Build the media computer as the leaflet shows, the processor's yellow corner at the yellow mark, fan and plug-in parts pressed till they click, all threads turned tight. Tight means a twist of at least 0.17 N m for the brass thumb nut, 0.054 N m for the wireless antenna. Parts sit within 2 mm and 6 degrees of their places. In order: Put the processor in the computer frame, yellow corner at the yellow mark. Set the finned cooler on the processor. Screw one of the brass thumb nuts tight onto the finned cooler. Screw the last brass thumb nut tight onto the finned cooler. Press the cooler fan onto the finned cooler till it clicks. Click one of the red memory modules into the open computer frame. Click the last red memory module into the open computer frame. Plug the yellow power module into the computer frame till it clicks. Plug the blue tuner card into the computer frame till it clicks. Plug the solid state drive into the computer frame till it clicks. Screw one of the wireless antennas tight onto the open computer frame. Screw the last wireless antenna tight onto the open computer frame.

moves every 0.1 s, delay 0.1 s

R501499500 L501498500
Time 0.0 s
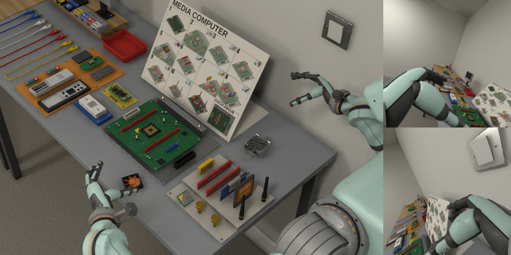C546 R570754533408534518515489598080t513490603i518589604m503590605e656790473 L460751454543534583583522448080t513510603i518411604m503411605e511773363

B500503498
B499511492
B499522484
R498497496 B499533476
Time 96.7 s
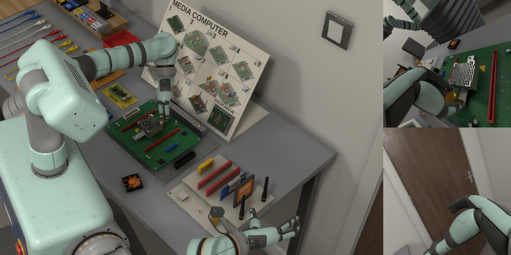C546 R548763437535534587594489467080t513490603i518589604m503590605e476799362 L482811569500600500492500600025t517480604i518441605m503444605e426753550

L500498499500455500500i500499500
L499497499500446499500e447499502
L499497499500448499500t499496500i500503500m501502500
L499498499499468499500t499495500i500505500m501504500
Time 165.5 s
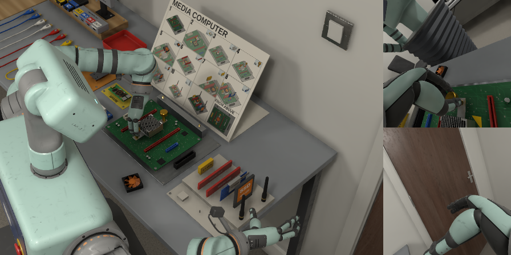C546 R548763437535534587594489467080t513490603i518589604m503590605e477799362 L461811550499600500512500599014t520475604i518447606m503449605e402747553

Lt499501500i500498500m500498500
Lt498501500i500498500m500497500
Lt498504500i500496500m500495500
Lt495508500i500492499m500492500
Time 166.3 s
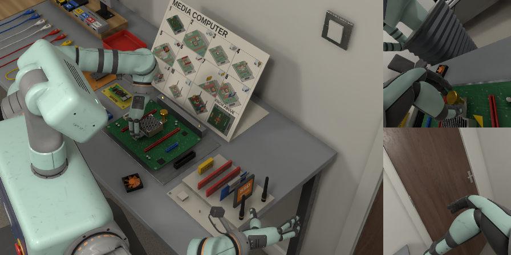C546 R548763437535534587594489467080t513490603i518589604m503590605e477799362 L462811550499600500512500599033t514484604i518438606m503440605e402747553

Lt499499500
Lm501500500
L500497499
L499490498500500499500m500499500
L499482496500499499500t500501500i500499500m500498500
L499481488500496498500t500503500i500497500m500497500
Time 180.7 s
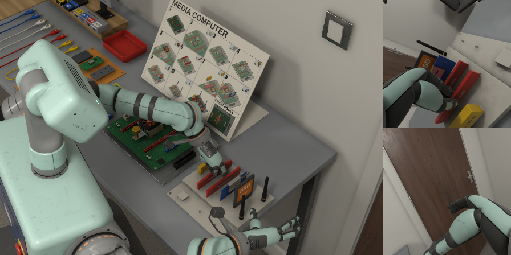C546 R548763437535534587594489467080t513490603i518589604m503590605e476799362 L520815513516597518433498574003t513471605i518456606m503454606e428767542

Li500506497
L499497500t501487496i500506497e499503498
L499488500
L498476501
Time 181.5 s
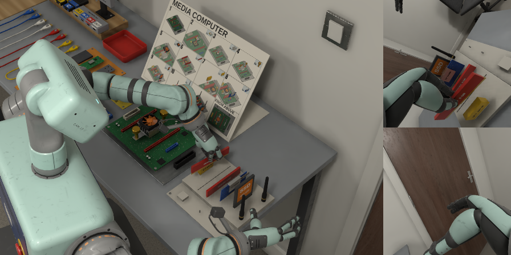C546 R548763437535534587594489467080t513490603i518589604m503590605e476799362 L516803516517597517432499574003t512471605i518457606m503454606e425762546

L462495533
L460503535499500499500
L460507535
L461509534499500500500e462491498
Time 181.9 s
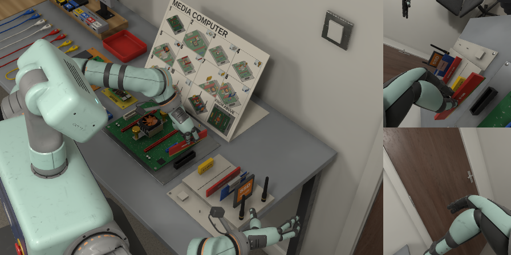C546 R548763437535534587594489467080t513490603i518589604m503590605e476799362 L499801533519597515432502574003t512470605i518457606m503454606e407754551

L463511532499500499500
L466513529t503486495i499505497m501503498
L475514522500500500500
L484514513
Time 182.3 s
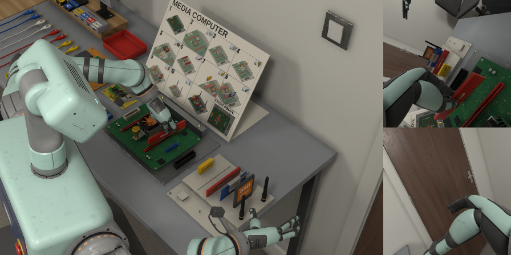C546 R548763437535534587594489467080t513490603i518589604m503590605e477799362 L485806545521597514432504574003t512470605i518457606m503454605e391751550

L492509505
hold
hold
hold
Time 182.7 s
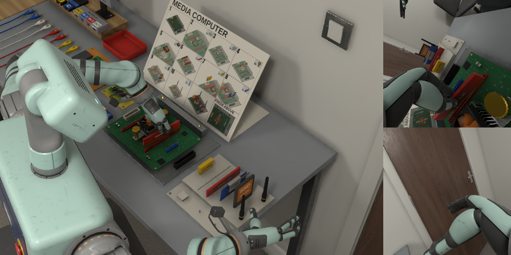C546 R548763437535535587594489467080t513490603i518589604m503590605e477799362 L481811549520597514432504574002t512470605i518456606m504454605e389752548

L500498499
hold
L500498498500498500500
L501498498500496501500
L501498498500494501500
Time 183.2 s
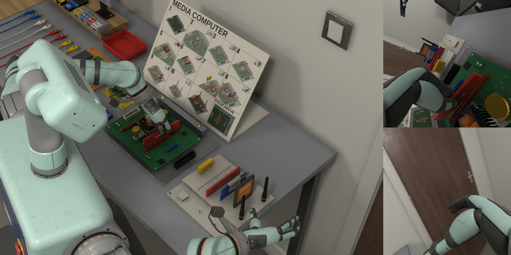C546 R548763437535535587594489467080t513490603i518589604m503590605e477799362 L481811549520597514431504572002t512470605i518456606m504454605e389752548

L502497498500493501500
L501498498500495501500
hold
hold
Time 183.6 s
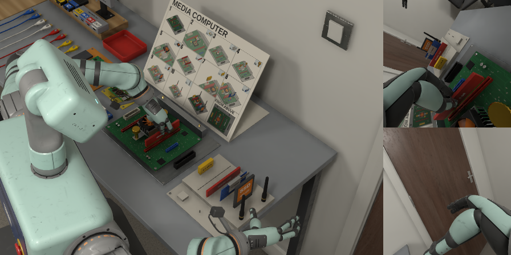C546 R548763437535534587594489467080t513490603i518589604m503590605e477799362 L481810549517597515425503567002t512470605i518456606m504454605e389751549

L499500499
L498502499500499500500
L498504499
L499505499t504486495i500505497m500502499
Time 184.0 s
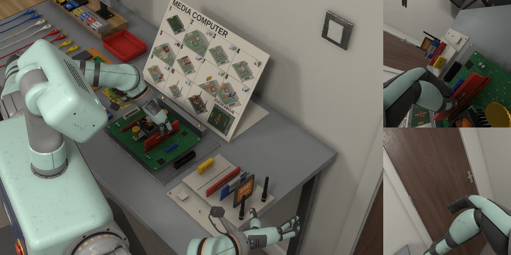C546 R548763437535534587594489467080t513490603i518589604m503590605e477799362 L481812549517597515425503566002t512470605i518456606m504454605e388751548

hold
hold
L500498498
hold
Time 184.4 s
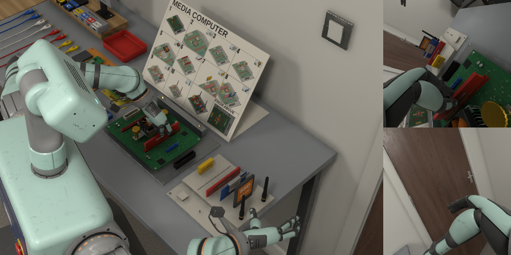C546 R548763437535535587594489467080t513490603i518589604m503590605e477799362 L481813549517597515425503566003t513470605i518456606m504454605e388752548

hold
hold
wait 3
L499501498t505477490i498511494m500505498
L499504499t506467482i498518489m500509495
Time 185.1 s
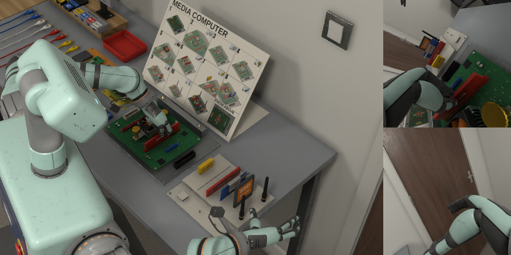C546 R548763437535534587594489467080t513490603i518589604m503590605e477799362 L481813549517597515425503566002t513470605i518456606m504454605e388752548

L499506499t507464478i498522486m500511494
L499507499t508465479m501512494
L499510500500500501500
L498512501i498523487
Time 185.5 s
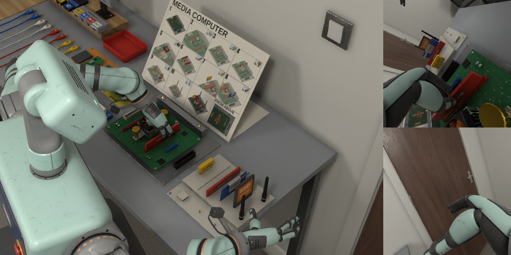C546 R548762437535534587594489467080t513490603i518589604m503590605e477799362 L481814548517597516425503566001t511467604i518455605m503453605e389753548

L497514501t506468481m499513493
L497516501
hold
hold
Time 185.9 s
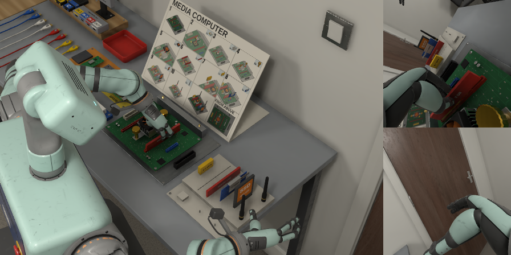C546 R548762436535534587594489467080t513490603i518589604m503590605e476799362 L481815548517597516425503566000t509466603i518455605m501451605e389754547

hold
hold
L499509502
L499506500
L499503499
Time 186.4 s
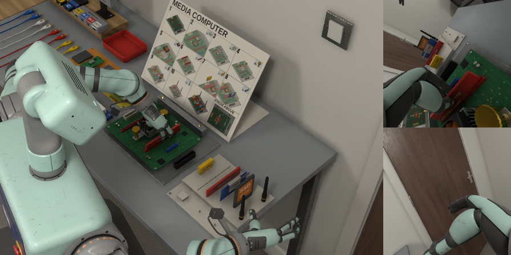C546 R548762436535534587594489467080t513490603i518589604m503590605e477799362 L481815548517597516425503566000t508466603i518455605m501451605e389754547

L499500499t507475488i499518491m503511495
L499500499t502491497i499507498m501504499
L499500498t499500500i501500500m499500500
Lt500501500i501499500m499499500
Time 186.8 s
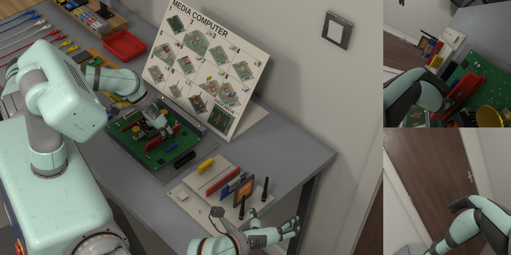C546 R548763437535535587594489467080t513490603i518589604m503590605e477799362 L481815548517597515425502566002t508467603i517454606m501451606e388754548

Lt500501499i501498499m499498499
Lt501501499i500498499m500498499
Lt501503500i500496500m500496500
L500498499t501503500m500497500
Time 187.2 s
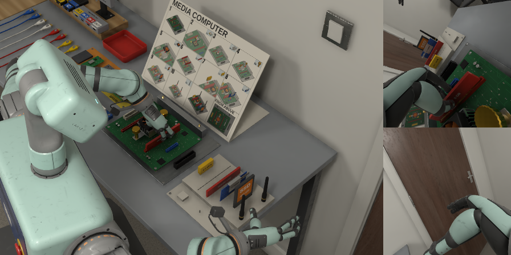C546 R548763437535534587594489467080t513490603i518589604m503590605e477799362 L481816548516597515425502566006t507469603i518452605m500449605e388754547

Li500498500m500499500
Lt501501500i500498500m501500500
L499498499501501500500t503501501i500498500m502500500
L499496500501503500500t503502501m502500500
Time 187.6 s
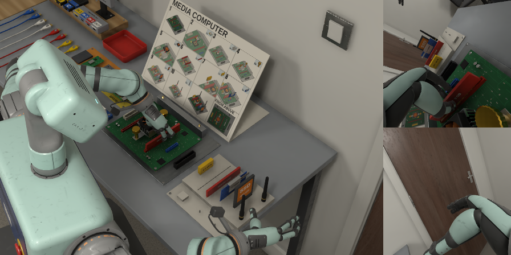C546 R548762437535534587594489467080t513490603i518589604m503590605e477799362 L481815548516597515425502566011t508472603i518449605m500447605e389754547

L500494502502506501500t503502501m502500500
L500494502503507501500
L499494501503506501500
L499496500501504501500t501501501
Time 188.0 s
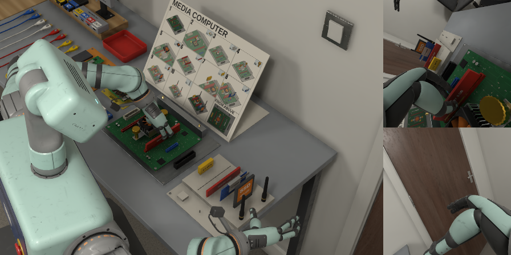C546 R548763437535534587594489467080t513490603i518589604m503590605e477799362 L481814549517597517431499572014t512474604i518447605m503446605e390753548

hold
hold
hold
L500498499t500496500i500503500m500503500
Lt500494500i500505500m500505500
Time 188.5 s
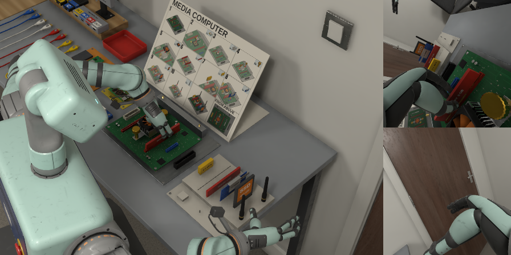C546 R548762437535534587594489467080t513490603i518589604m503590605e477799362 L481813549517597517432498574015t512475605i518447605m503446605e390752549

Lt500494500i500506500m500505500
Lt500494500i500506500m500505500
Lt500494500i500506500m500505500
Lt500499499i500501499m500503500
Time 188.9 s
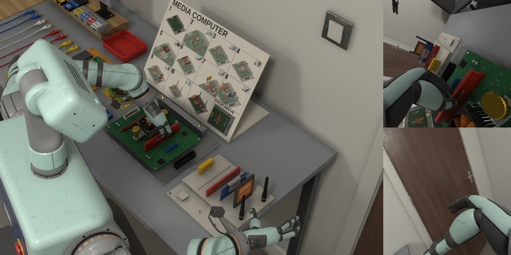C546 R548763437535534587594489467080t513490603i518589604m503590605e477799362 L481813549516597517432498574004t512469605i518453606m503452606e390752549

Lt501494498i499504498m501501499
Lt501489496i499506497m501502498
Lt501486495i499508497
Lm500503498
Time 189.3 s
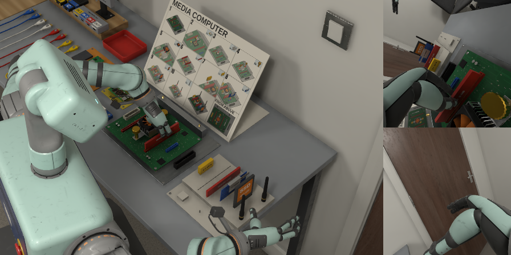C546 R548763437535535587594489467080t513490603i518589604m503590605e477799362 L481813549516597517432498574003t513469605i518453606m504453605e390752549

hold
hold
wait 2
L499501499t503480492i499514494m500507497
L499503499t504469484i499522489m500511495
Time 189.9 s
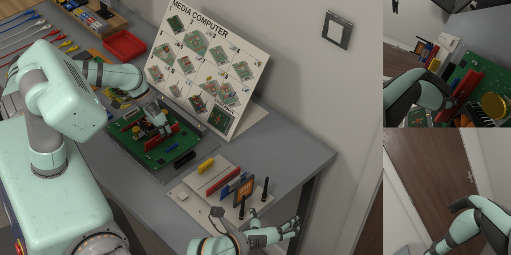C546 R548763437535534587594489467080t513490603i518589604m503590605e477799362 L481813549516597517432499574002t512468605i517453606m504452605e390752549

L499505500t506466480i499524487m501512494
L499507500t506465479i499524487
L499508500
L498510501
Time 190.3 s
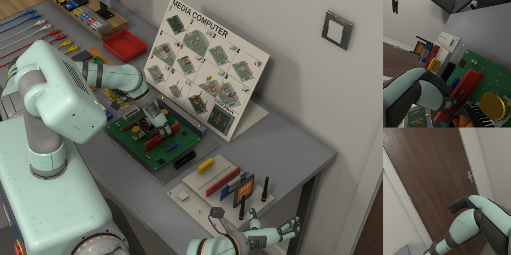C546 R548762437535534587594489467080t513490603i518589604m503590605e477799362 L481814549517597517432499574001t512467604i517454605m504453605e390753548

L497513501
L497515501
L497517502
L497517503
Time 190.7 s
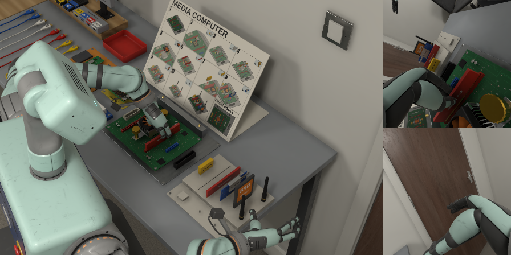C546 R548762436535534587594489467080t513490603i518589604m503590605e476799362 L481814548518597518432499573000t511466604i518454606m505452605e391754548

L497515503
hold
hold
L497514504i498526485m499514493
L496514504t509466479i498527485
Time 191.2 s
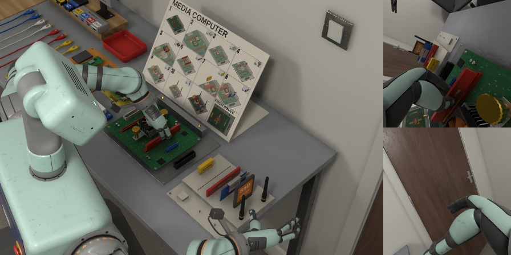C546 R548762436535534587594489467080t513490603i518589604m503590605e477799362 L481815548518597518432499573000t509465603i518453606m505452605e391754548

L496514505
L495514505
L495514505
L495514505
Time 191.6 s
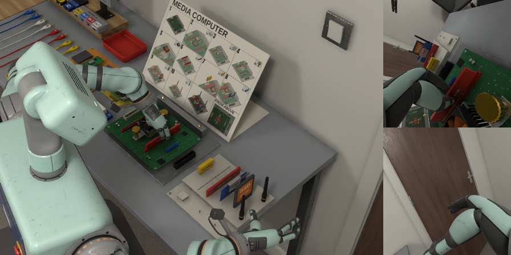C546 R548763436535534587594489467080t513490603i518589604m503590605e477799362 L481816549518597517432499573000t510464603i518452606m508451605e390755548

L495514505
hold
hold
L497510503
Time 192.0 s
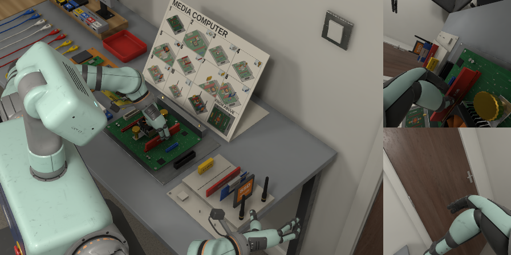C546 R548763436535534587594489467080t513490603i518589604m503590605e477799362 L480816549518597517432500573000t510464603i518452606m508451605e390755548

L498506501
L498503500
L498500499t506474486i498522490m497512495
L498500499t502490496i499508497m499504498
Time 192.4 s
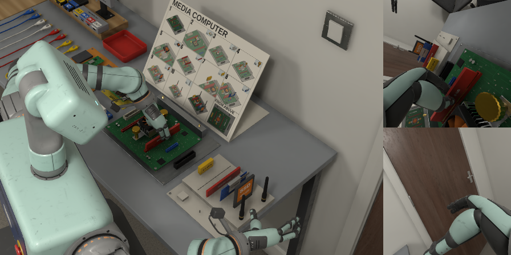C546 R548763437535534587594489467080t513490603i518589604m503590605e477799362 L480816549517597517432499573000t510464603i518452606m508451605e390754548

L498500499t500501500i499500500m500500499
Lt500501500i499499500m501499500
Lt500501500i500498500m501498500
Lt500501500m501498500
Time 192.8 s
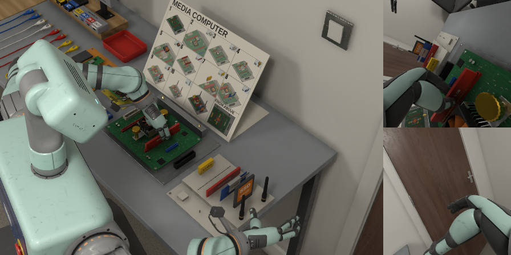C546 R548762437535534587594489467080t513490603i518589604m503590605e477799362 L480815549517597517432499573003t509466604i517451607m507450605e390754548

Lt500503500i500497500m501497500
Lt500503500m500499500
Lt501503500i500497500m499501500
Lt502503500i500499499
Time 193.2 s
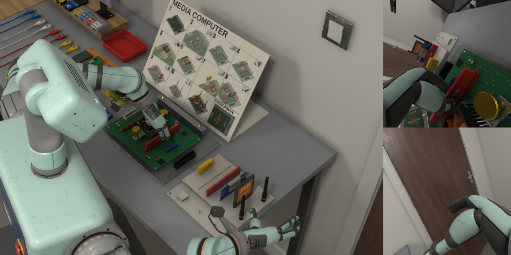C546 R548762437535534587594489467080t513490603i518589604m503590605e477799362 L480816549516597517432499574009t509469604i518448607m508447606e390754548

Lt502503501m498501500
Lt502502501m497501500
L500498499t502502501
Li500501500m498500499
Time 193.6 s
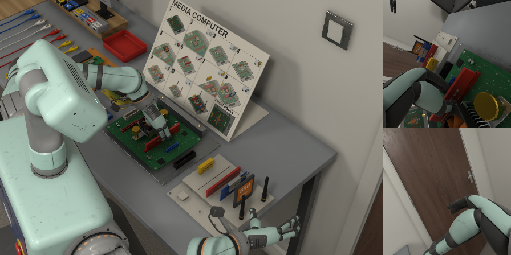C546 R548762437535534587594489467080t513490603i518589604m503590605e477799362 L480816549516597517432498574012t511472604i518447605m506448606e390754548

L500497499i500501500
L500492498m499500500
L500488498
L500488500498500503500
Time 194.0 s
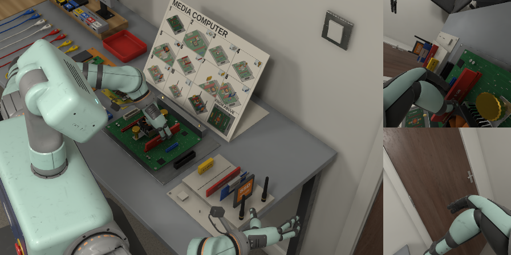C546 R548762437535534587594489467080t513490603i518589604m503590605e477799362 L480814549517597517432499574013t513473605i518448605m504448605e390753548

L501490500494500506500
L502493501491500508500
L502494501490500509500
L501494500492500508500
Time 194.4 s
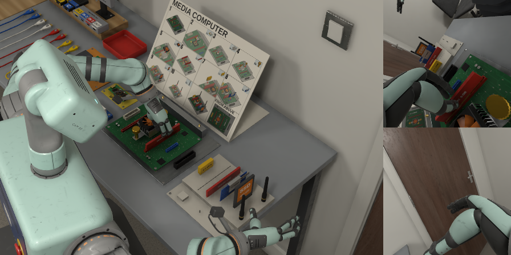C546 R548763437535534587594489467080t513490603i518589604m503590605e477799362 L481811549509599509433499574013t513473605i518448605m503448605e394750550

L501495500494500506500t500496500i500503500m500503500
Lt500494500i500506500m500506500
Lt500494500
Lt500494500i500506500m500506500
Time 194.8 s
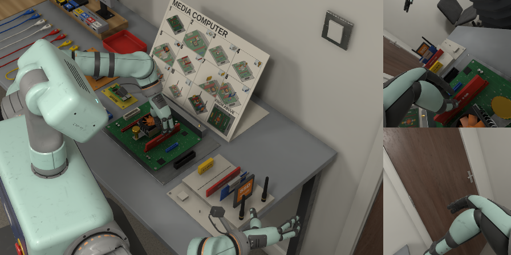C546 R548763437535535587594489467080t513490603i518589604m503590605e477799362 L481809549500600500433500574010t513472605i518450606m503449606e399750552

Lt500494500i500506500m500506500
Lt500494498i500505498m500503499
Lt502482492i499513494m500507496
Lt501487495i499509496m500505497
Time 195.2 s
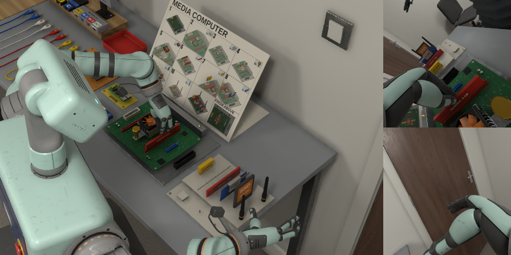C546 R548763437535534587594489467080t513490603i518589604m503590605e477799362 L481810549500600500433500574000t513465605i518457606m503457606e399750552

Li499507497m500504499
Lt502497500i499501500m501501501
Lt501497499
L501500498t501498499i499502499
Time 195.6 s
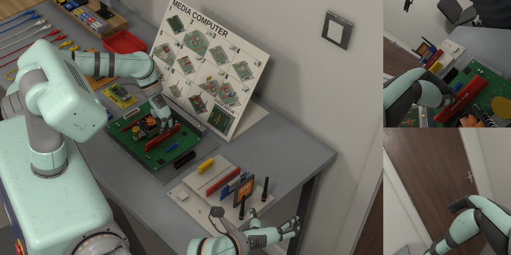C546 R548763437535534587594489467080t513490603i518589604m503590605e477799362 L481810549500600500433500574000t512463604i519458605m503459605e399750552

L502503497t500498499i500502499m500501499
L502504497t500497499i500502499
L500504498t501496498i500503499m500501499
L499503500t501494498i499504499m500501500
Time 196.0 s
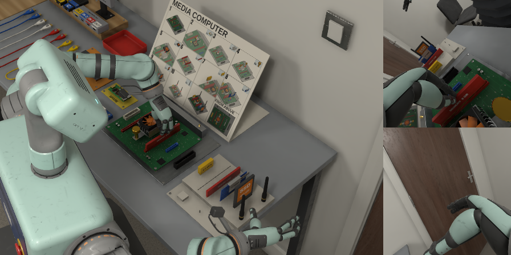C546 R548763437535534587594489467080t513490603i518589604m503590605e477799362 L481811549500600500433500574000t512464604i519457605m504459605e399751551

L498502501t503477489i497515493m500506497
L497503502499500500500t506463477i496525485m501511494
L497503503t508460471i496529481m501513492
L497505502
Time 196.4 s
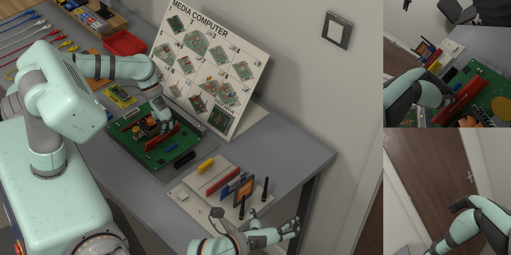C546 R548763437535534587594489467080t513490603i518589604m503590605e477799362 L481811549500600500433500574000t512463604i519458605m503461604e399751551

L497506501
L497508501
L497511502
L497513502
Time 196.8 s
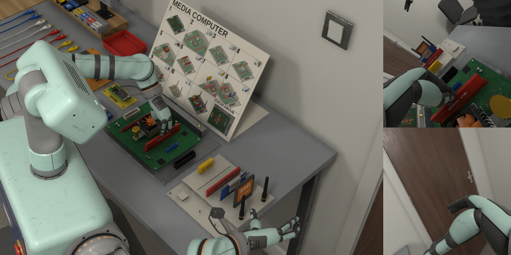C546 R548763437535534587594489467080t513490603i518589604m503590605e477799362 L481812549501600499432501573000t512458603i518456606m504463603e399752551

L496515503
L496515503i496533479m500504497
hold
hold
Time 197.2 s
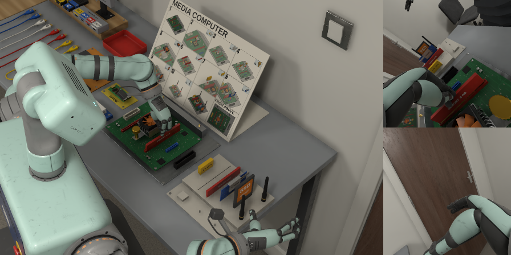C546 R548762436535534587594489467080t513490603i518589604m503590605e476799362 L481812549501600499432502573000t512457602i518455606m504468600e399752551

L496516503
L496517504
hold
L495517504
hold
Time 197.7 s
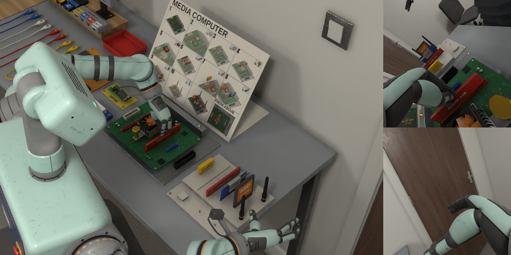C546 R548762436535534587594489467080t513490603i518589604m503590605e476799362 L481812549502600499432502573000t512457602i518455606m504468600e399752551

L495517505501501502500
L494517505
L494517505
L494517505
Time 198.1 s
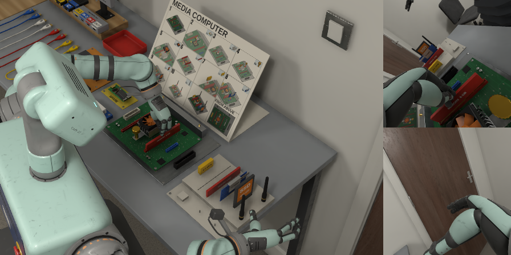C546 R548762436535534587594489467080t513490603i518589604m503590605e477799362 L481812549501600499432502573000t512457602i518455606m504468600e399752551

L494517505
hold
hold
hold
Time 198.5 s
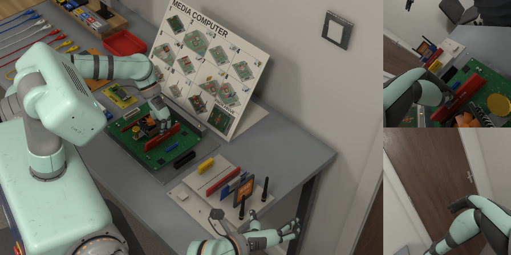C546 R548762436535534587594489467080t513490603i518589604m503590605e477799362 L480812550501600499432502573000t512457602i518455606m504468599e399752551

L497512503
L498507501t507466474i496532480
L499502500t505474483i497525486m500499500
L499498499t502491496i498512495m500493504
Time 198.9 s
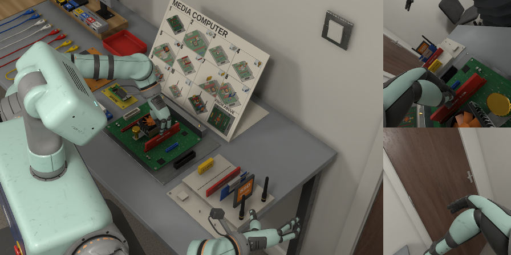C546 R548763437535534587594489467080t513490603i518589604m503590605e477799362 L480812550501600499432501573000t512458602i518455606m504468599e399752551

L499495499t501511502i499497499m499484506
L500493499t501509503i500500499m499489506
L500492498t500514503i501496499m499484506
L500493498t499512501i500496499m500487503
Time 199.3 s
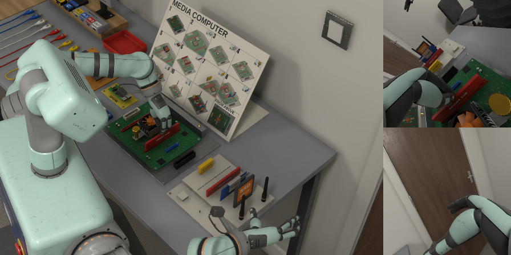C546 R548762437535535587594489467080t513490603i518589604m503590605e477799362 L480810550500600499432500573000t513460603i518453606m504461602e398750551

L500495499t499508501
Lt500504500i500498500m500497500
hold
hold
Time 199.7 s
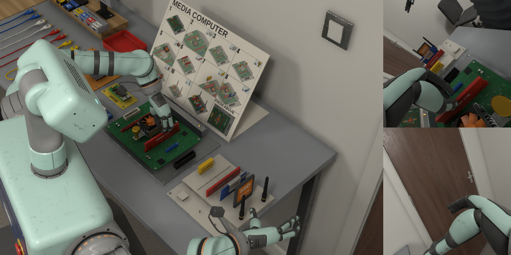C546 R548762437535534587594489467080t513490603i518589604m503590605e477799362 L481808550500600500432500574010t512472605i518449605m504449605e398749552

L509497489499500497500
L520496479498499495500m500499500
L528495472498499493500i500499500
L533494467498500492500t500501500
